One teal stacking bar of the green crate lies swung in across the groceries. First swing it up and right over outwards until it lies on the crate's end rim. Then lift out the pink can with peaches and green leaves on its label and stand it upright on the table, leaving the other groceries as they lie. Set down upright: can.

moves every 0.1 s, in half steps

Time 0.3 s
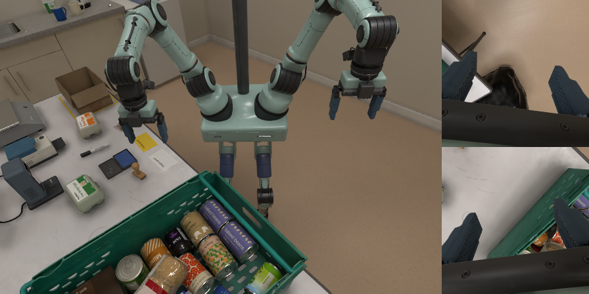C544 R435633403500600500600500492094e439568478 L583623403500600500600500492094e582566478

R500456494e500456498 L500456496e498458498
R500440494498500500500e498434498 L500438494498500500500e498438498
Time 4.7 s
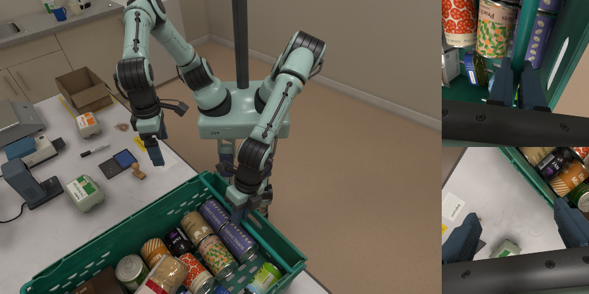C544 R449626383500600500507500400094e443557457 L499668351478596484576527559013e548580418

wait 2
L498494498498500502496
L498490502496500506504
L502480504492500510500
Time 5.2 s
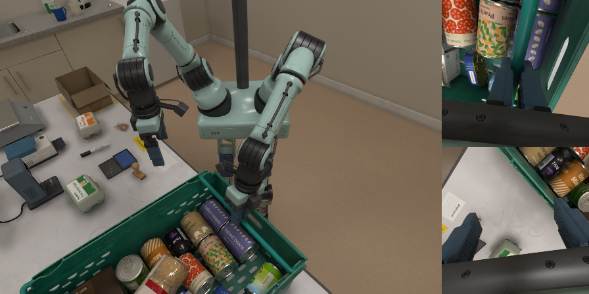C544 R449626383500600500507500400094e444557457 L499668351478596483576528559013e548580418

L508468508490500514500
L516458514488500518500
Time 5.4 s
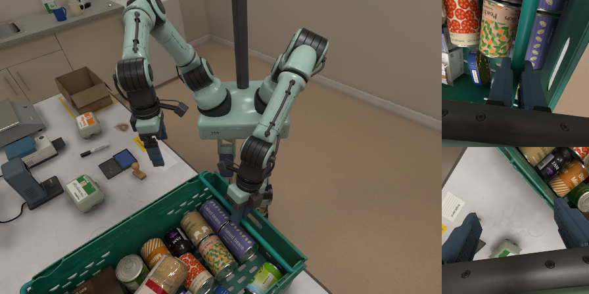C544 R449626383500600500507500400094e444557457 L499667351475595481575532558013e551578419

L523456523486500520500
L531462529484500522500
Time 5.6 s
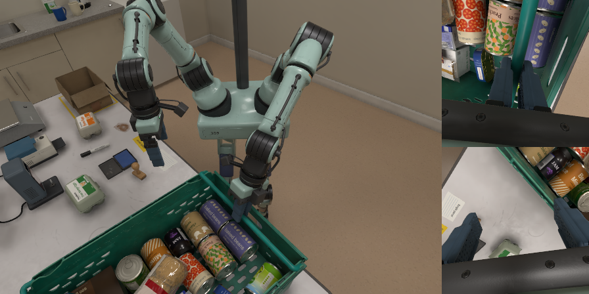C544 R449626383500600500507500400094e443557457 L500664352470593477574538556013e554575422

L539472533483500524500
L543484537484500522500
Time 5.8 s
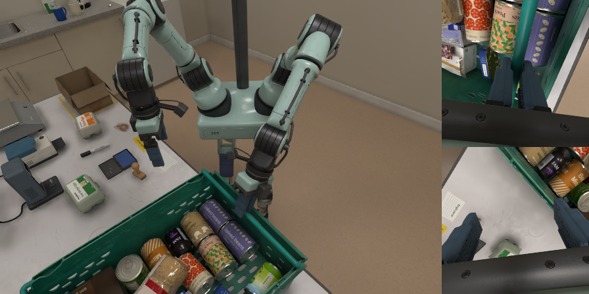C544 R449626383500600500507500400094e443557457 L502662354464589472571545554013e560572425

L543500537484500522500
L539514533486500520500
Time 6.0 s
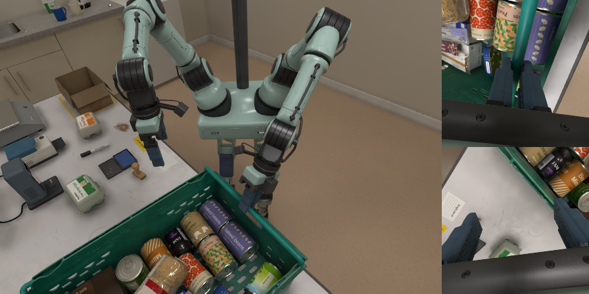C544 R449626383500600500507500400094e443557457 L505660356458585468568553552013e566570427

L533526529488500518500
L525530523492500512500
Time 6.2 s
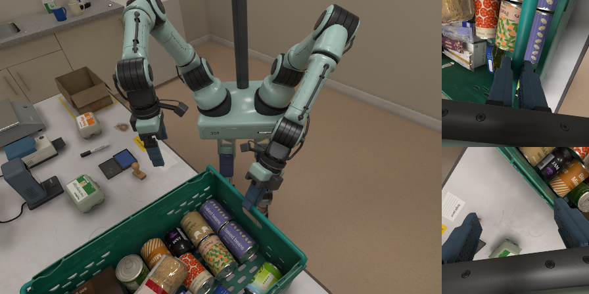C544 R449626383500600500507500400094e443557457 L508661358454581464564559549013e571570429

L518528516
L510524510500500502500
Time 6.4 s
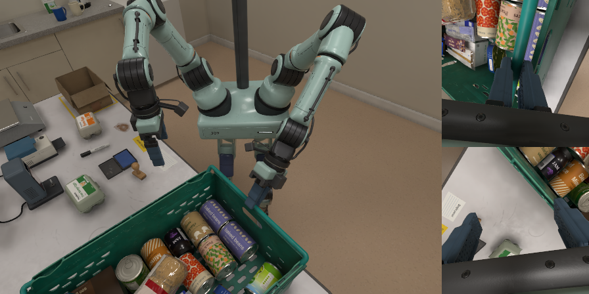C544 R449626384500600500507500400094e443557457 L509662359451578461562562548013e574571429

hold
hold
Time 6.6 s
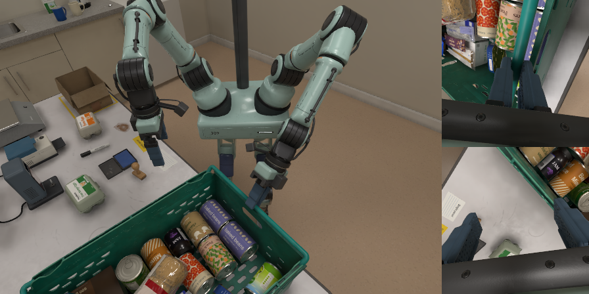C544 R449626383500600500507500400094e443557457 L509663359451578461561563547013e575571429

hold
hold
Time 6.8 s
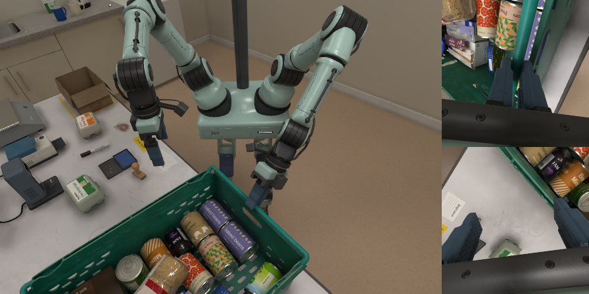C544 R449626383500600500507500400094e443557457 L509663359450577461561563547013e575572429

R510506484500510500483 L508522510502502502520
R523514467500520500500 L514530512498502506500
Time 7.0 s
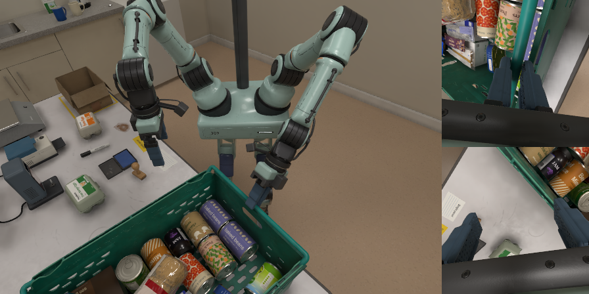C544 R449626383500600500506500400090e444557457 L510664360450578461562563548030e575572429

R539524445500534500500 L512534510492502512500
R550532431500542500500 L512536506490500514500
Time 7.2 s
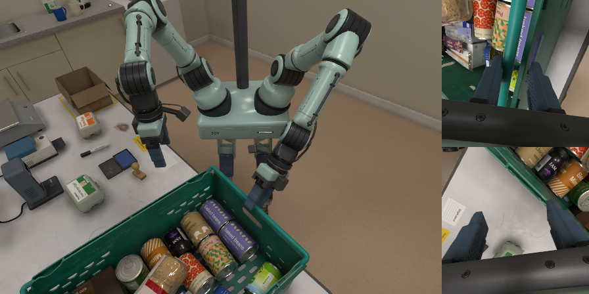C544 R452628380500600500499500400077e445559454 L510666361448576460560565546034e578574428

R556536423500550500500e532540423 L510542506
R560540417498552500500 L506538504496500506500
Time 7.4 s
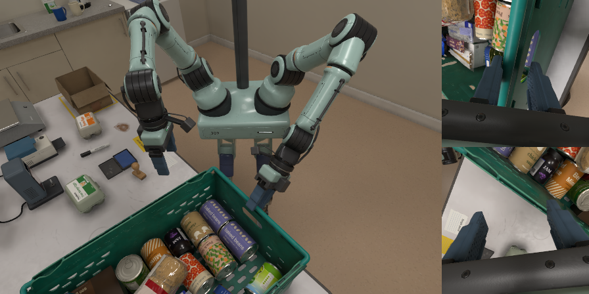C544 R456630374500600500487500401077e447561448 L511668361445573458558569544034e582577427

R560540417498554500500 L502528502
R560540417498554500500 L504518504
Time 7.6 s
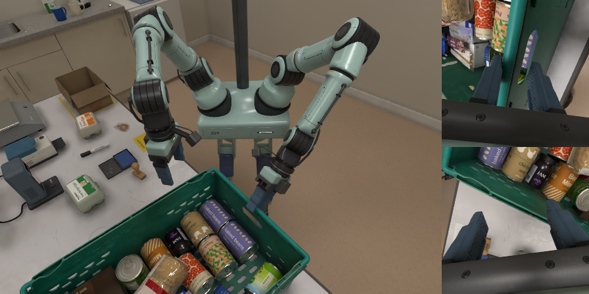C544 R460633368500600500473500404077e450565442 L511670361444571457557570543035e583579426

R562540415500554500500 L510494508
R562540415500552500500 L520466514504502496500
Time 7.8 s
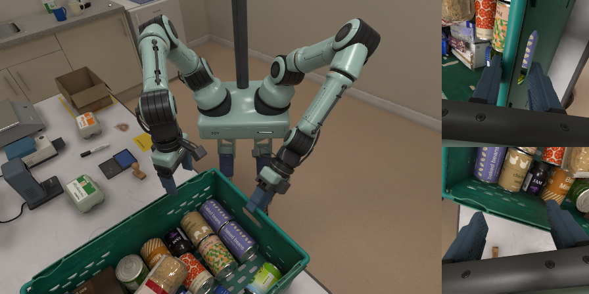C544 R463635363500600500463500407077e454569436 L511670361444571457556571543036e584579426

R562542415500552500500 L537432523506508490500
R564544419498552500500 L555408529506516482500
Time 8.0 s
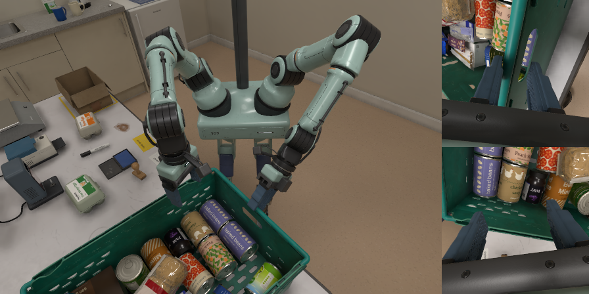C544 R469639355500600501447501415077e459575429 L513667362445572458558569544033e585576429

R560560419498552500500 L563404529507524474500
R558582421498550500500 L567414528509530466500
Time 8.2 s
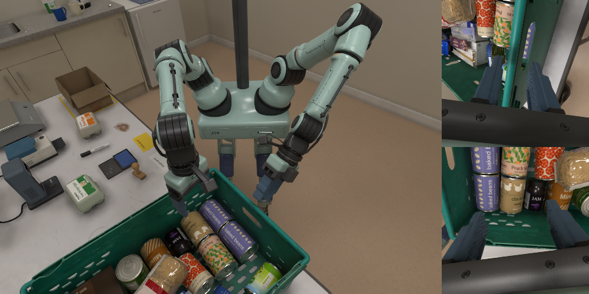C544 R474643349500600500436500423077e464583423 L518659365447576462563565542033e586571435

R548608431500544500500 L569424526511534462500
R541628445500538500500 L571430526513534462500
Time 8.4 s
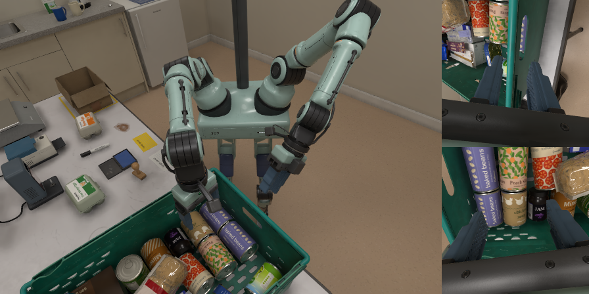C544 R478650343500600500427500432077e468592418 L523653366451581468572558537033e586567440

R529640463500528500500 L567438524511532464500
R519644474498520500500 L556446519509528470500
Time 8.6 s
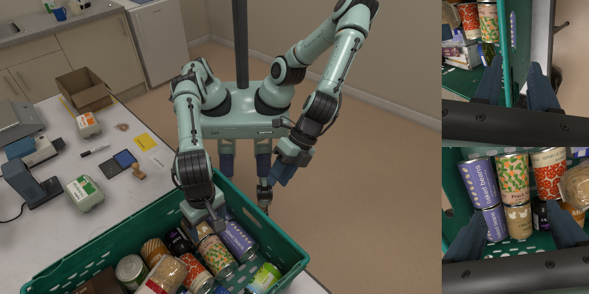C544 R481660340500600500421500438077e471601414 L528648368457587475581550532033e585565443

R510634482498512500500 L538464513506518480500
R506614488498508500500 L522480506504510488500
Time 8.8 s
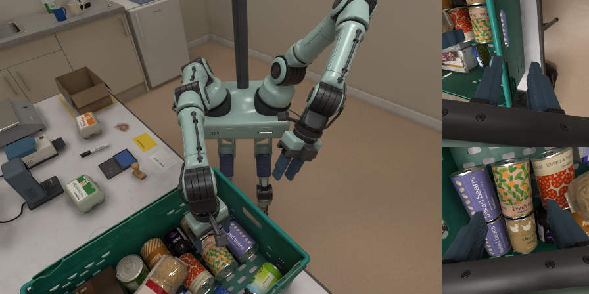C544 R482671338500600500419500442077e472607412 L532644370461590479586543528033e584564444

R504578492
hold
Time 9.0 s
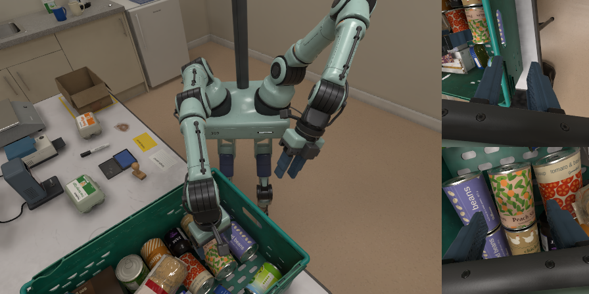C544 R482678338500600500418500443077e472611412 L533643370463591480587541527033e584563445

L500500500
hold
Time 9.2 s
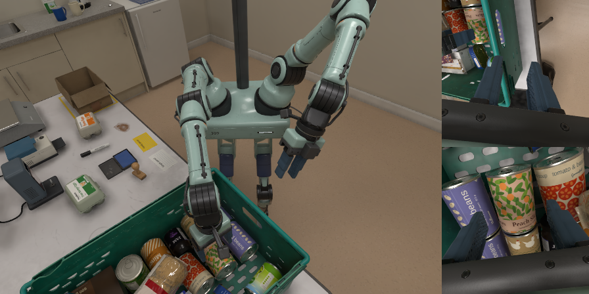C544 R482680337500600500418500443077e472612411 L533643370463591481587541526033e584563445

hold
hold
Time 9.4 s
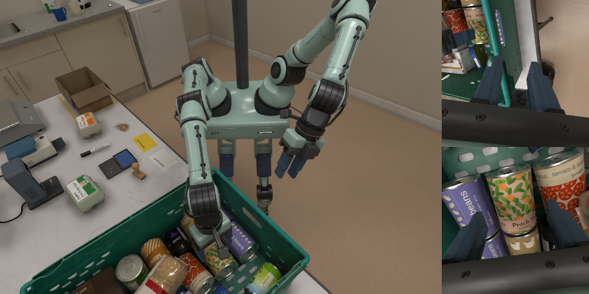C544 R482680337500600500418500443077e472612411 L533643370463591481587541526033e584563445

R504524500
R506548500500502500500
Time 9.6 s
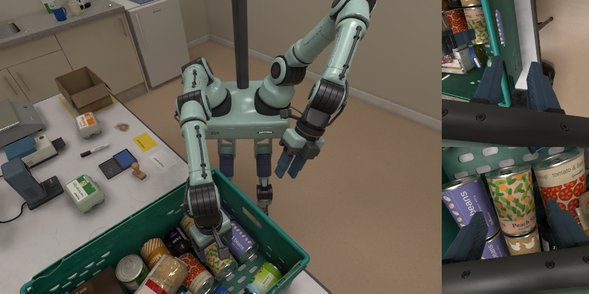C544 R482681337500600499418500443077e472612411 L533643370463591481587541527033e584563445

R506574502
R506580500
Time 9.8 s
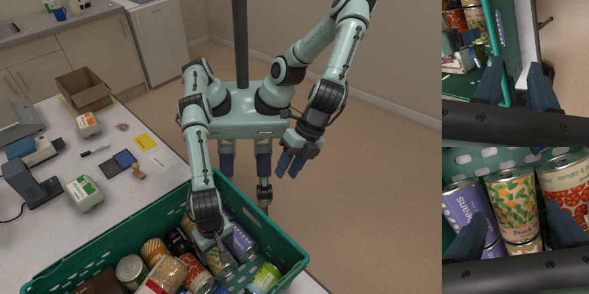C544 R483687338500600500417500444077e473614411 L533643370463591481587541527033e584563445

R504574502
R502560500
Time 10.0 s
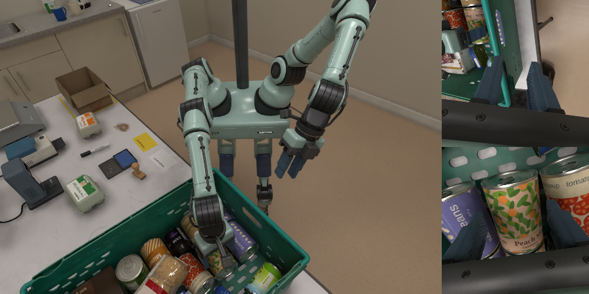C544 R483693338500600500417500444077e473618410 L533643370463591481587541527033e584563445

R496536498
R490516494
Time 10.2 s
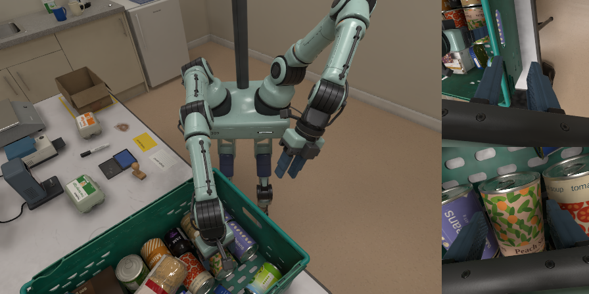C544 R483695337500600499417500444077e473620410 L533643370463591481587541527033e584563445

R486502490
R484498490
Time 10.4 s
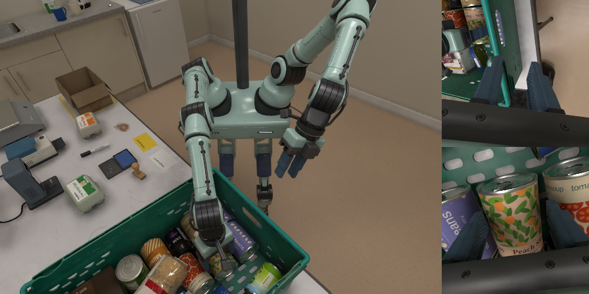C544 R482695337500600499417499444077e473621410 L533643370463591480587541527033e584563445

R492498496502502500500
R504502506
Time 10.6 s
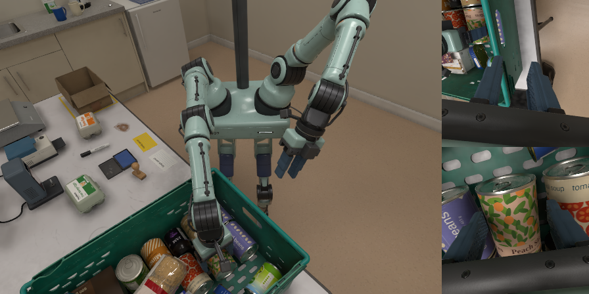C544 R482695336500600499417500444077e473624410 L533643370463591481587541527033e584563445

R506514508
R506528508
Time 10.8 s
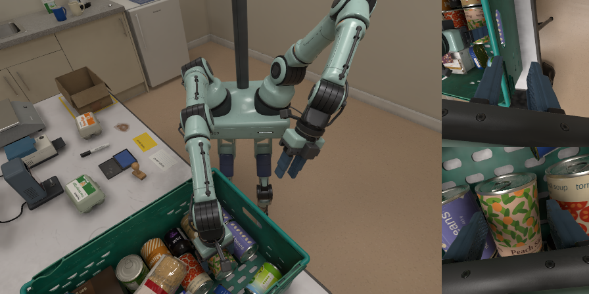C544 R483696337500600500417500445077e473623410 L533643370463591481587541527033e584563445

R504536504
R500540500
